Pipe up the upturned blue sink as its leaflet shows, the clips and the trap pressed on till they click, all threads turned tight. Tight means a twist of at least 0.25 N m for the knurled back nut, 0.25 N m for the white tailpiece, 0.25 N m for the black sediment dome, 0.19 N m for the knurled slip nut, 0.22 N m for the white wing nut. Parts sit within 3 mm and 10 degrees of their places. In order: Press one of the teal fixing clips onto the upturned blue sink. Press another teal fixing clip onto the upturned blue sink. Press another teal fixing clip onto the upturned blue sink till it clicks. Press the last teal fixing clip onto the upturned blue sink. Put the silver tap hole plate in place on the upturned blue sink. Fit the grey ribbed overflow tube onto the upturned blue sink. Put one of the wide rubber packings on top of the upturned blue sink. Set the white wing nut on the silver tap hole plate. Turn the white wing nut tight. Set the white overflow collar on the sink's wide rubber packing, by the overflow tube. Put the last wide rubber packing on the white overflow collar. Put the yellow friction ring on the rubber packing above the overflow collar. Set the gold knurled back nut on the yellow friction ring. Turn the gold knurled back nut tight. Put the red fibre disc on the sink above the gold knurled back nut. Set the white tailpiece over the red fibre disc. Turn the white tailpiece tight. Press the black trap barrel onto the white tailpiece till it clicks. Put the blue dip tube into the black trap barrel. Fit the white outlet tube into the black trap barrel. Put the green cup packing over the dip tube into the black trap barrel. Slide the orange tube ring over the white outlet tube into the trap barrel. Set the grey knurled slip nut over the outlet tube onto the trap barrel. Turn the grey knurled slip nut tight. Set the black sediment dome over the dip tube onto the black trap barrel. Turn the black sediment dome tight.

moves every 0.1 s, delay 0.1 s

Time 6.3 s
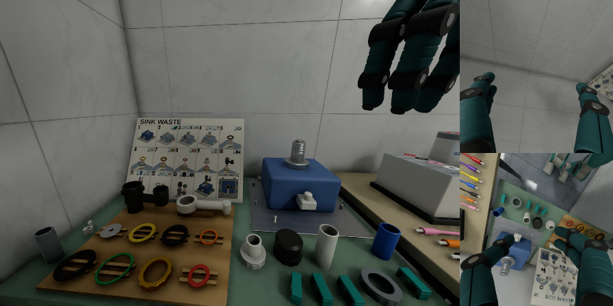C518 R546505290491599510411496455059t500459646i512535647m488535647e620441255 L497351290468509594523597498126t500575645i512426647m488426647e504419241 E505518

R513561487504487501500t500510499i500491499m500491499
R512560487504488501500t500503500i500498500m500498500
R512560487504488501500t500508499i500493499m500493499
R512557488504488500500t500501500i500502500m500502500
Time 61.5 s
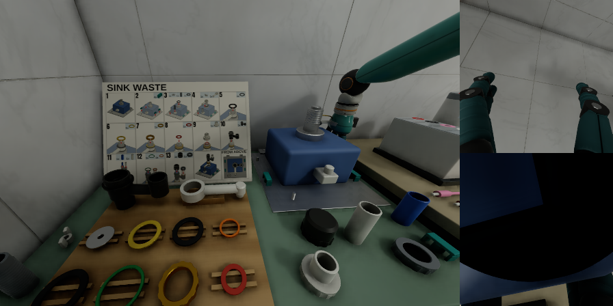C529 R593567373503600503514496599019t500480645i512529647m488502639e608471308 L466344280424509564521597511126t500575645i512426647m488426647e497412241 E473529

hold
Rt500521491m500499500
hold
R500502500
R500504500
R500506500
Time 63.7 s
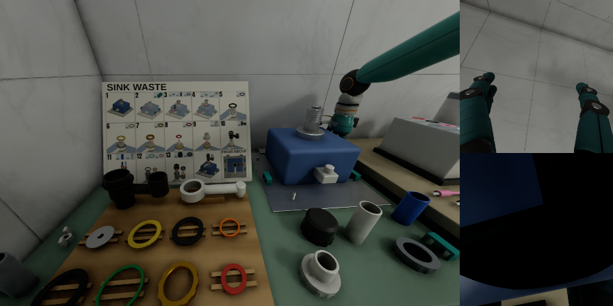C529 R593566373503600503513496599023t500478644i512533647m488504640e608470308 L466344279424509564521597511126t500575645i512426647m488426647e497412241 E473529

Rt500489500i500509499m500522504
Rt500488501i500506500m500524505
Rt500492501i500501500m500521504
Rt500496501i500496500m500512502
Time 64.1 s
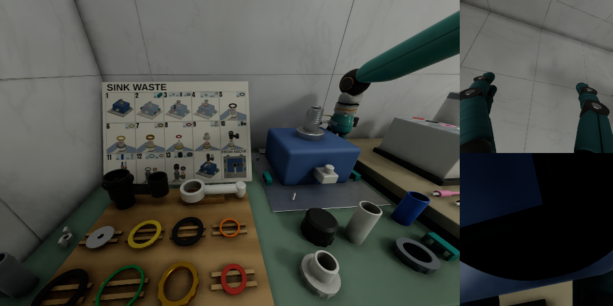C529 R593566373503600503514496599049t500467645i512539646m488527645e608470308 L466344280424509564521597511126t500575645i512426647m488426647e497412241 E473529

R500500500i500494501m500506502
R500495500i500496500m500503501
R500488500
R500477498500499500500i500499500m500501500
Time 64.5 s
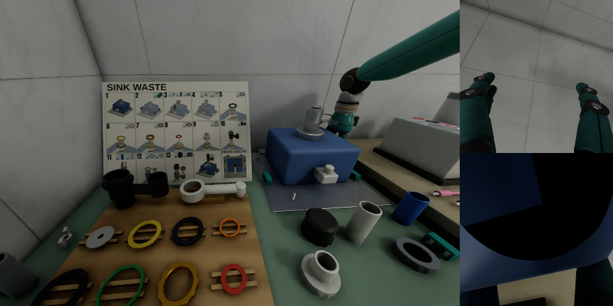C529 R593564373503600503514496599051t500465645i512534646m488533646e609469308 L466344280424509564521597511126t500575645i512426647m488426647e497412241 E473529

R501469495499497500500t500503500i500497500m500497500
R505467488497493499500t500511500i500489500m500489500
R508471478496487499500t500506500i500496500m500496500
R512480466493480499500t500507499i500494499m500495499
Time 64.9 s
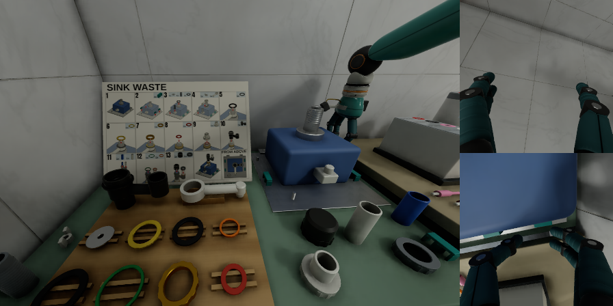C529 R595550368504600501502499600037t500473645i512527647m488526646e615460303 L465344280424509564521597511126t500575645i512426647m488426647e497412241 E473529

R516487457491474499500t500502500i500498500m500498500
R518492452490470500500t500504500i500496500m500496500
R519493450489469501500i500496501m500496501
R519494449489469502500t500508498i500494499m500494499
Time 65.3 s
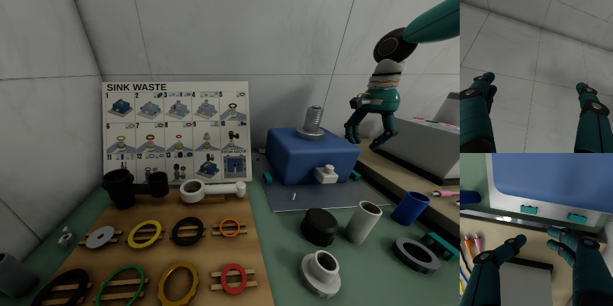C529 R602546347506599489460512591030t500477645i512524647m488523646e622450293 L466344280424509564521597511126t500575645i512426647m488426647e497412241 E473529

R519494449489470503500t500501500i500498500m500498500
R518494450488470504500t500499501
R515495450488469505500
R507497451488470506500
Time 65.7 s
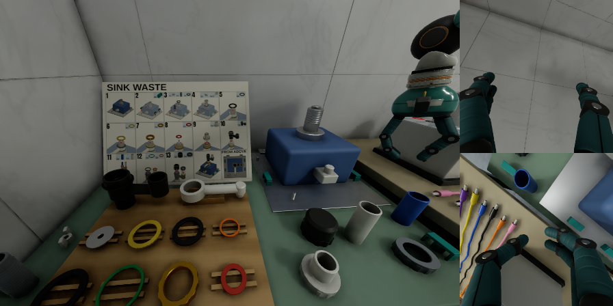C529 R610543322509596475420522556027t500478645i512521646m488521646e627441282 L466344280424509564521597511126t500575645i512426647m488426647e497412241 E473529

R498499453488471507500
R487502454488470508500
R477505455488471508500e502501497
R474510460489474508500
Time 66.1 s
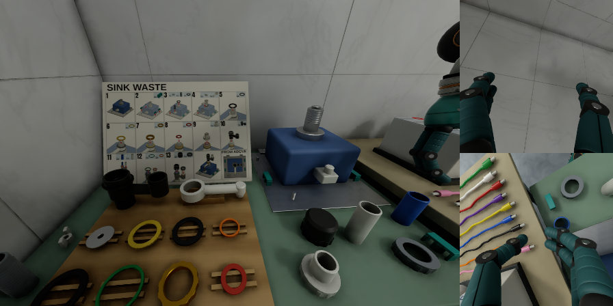C529 R605544304511593465403518518027t500477646i512521646m488521646e628438278 L465344280424509564521597511126t500575645i512426647m488426647e497412241 E473529

R476515467490478508500
R483521476492485506500
R489524486495491504500
R495522494498495502500
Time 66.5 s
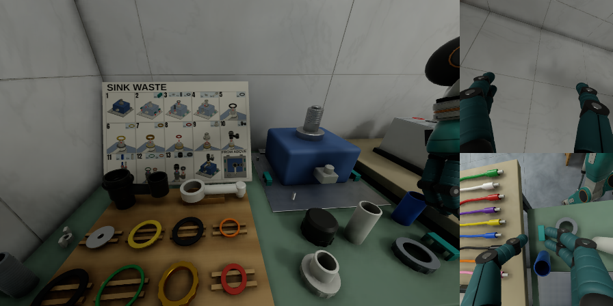C529 R597552293513590457401510492027t500477646i512521646m488521646e627443284 L466344280424509564521597511126t500575645i512426647m488426647e497412241 E473529

R499516498
R500508500
R500503500
hold
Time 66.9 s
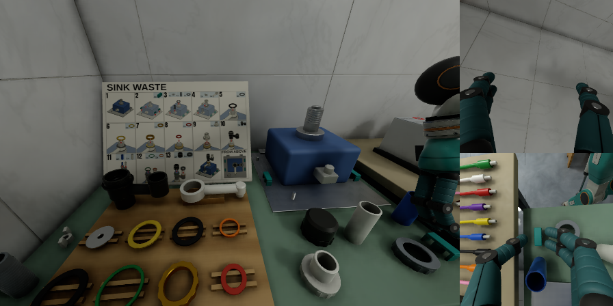C529 R597556292513590457401509490027t500477646i512521646m488521646e626446286 L466344280424509564521597511126t500575645i512426647m488426647e497412241 E473529

hold
hold
R501503500
R501508500500499499500
R501515499
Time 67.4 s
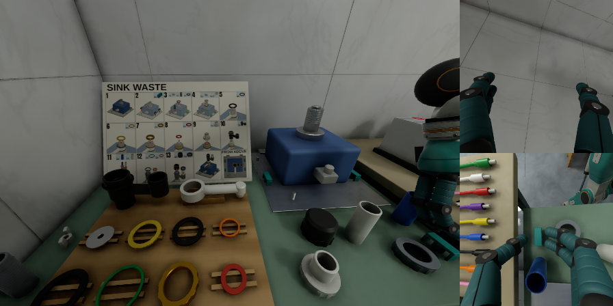C529 R597558292513590458401510490027t500477646i512521646m488521646e626447287 L466344280424509564521597511126t500575645i512426647m488426647e497412241 E473529

R501520499500499500500
R501520500
R501517500
R500511500
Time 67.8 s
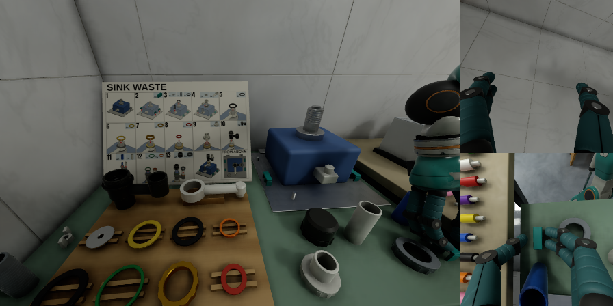C529 R597566292514589457401510489027t500477646i512521646m488521646e625453290 L466344280424509564521597510126t500575645i512426647m488426647e497412241 E473529

R500506500
hold
hold
Rt500504500i500496500m500497500
Rt500505500i500495500m500496500
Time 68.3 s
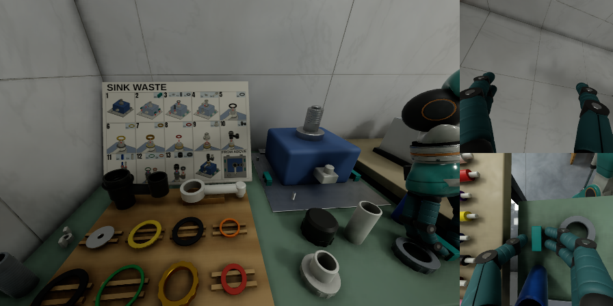C529 R597568292514590458401510489027t500478646i512521646m488521646e625454291 L466344280424509564521597511126t500575645i512426647m488426647e497412241 E473529

Rt500505500i500495500m500496500
Rt500505500i500495500m500496500
Rt500505500i500495500m500496500
Rt500505500i500495500m500496500
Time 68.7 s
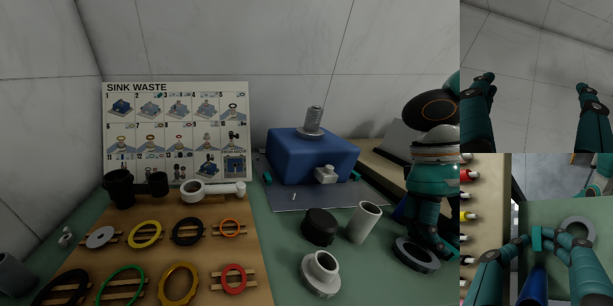C529 R597568292514590458401510489015t500484646i512516647m488516646e625454291 L466344280424509564521597511126t500575645i512426647m488426647e497412241 E473529

Rt500500499i500499500m500495500
Rt500503499i500498499m500499500
Rt500507497i500495498m500497498
Rt500512496i500492497m500495498
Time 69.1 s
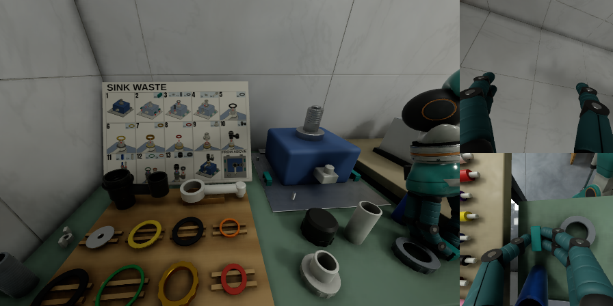C529 R597568292514590458401510489013t500485646i512514647m488514647e625454291 L466344280424509564521597511126t500575645i512426647m488426647e497412241 E473529

Rt500512495i500491496m500493497
hold
Rt500510496i500490496
hold
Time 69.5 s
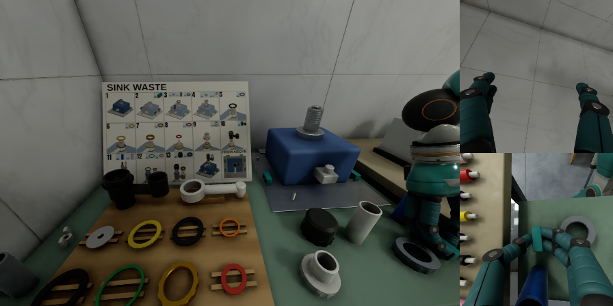C529 R597568292514590458401510489010t500487645i512514646m488514646e625454291 L466344280424509564521597511126t500575645i512426647m488426647e497412241 E473529

hold
R500498500
R499494500
R496488501
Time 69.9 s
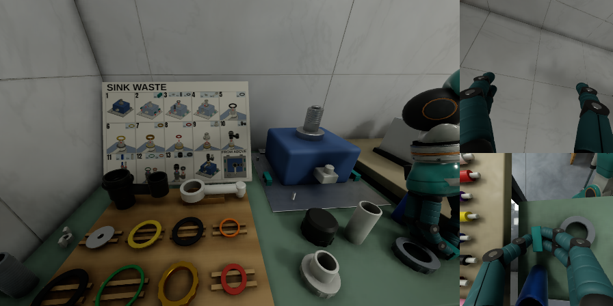C529 R597566292514590458401510489010t500487645i512514646m488513646e625453290 L466344280424509564521597511126t500575645i512426647m488426647e497412241 E473529

R491481502
R483473504500502500500
R476467506500503500500
R468465507500503500500
